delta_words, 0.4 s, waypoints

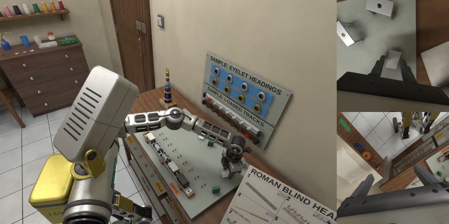R 3 547 68, 0 100 0, -11 0 99, 110. L 281 817 514, 0 100 0, 15 0 -99, 43. Base. Camera 862, -1 64 77, 100 1 0

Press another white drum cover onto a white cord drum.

R right 0 L down 10 near 1 tipaway 0 B500500500
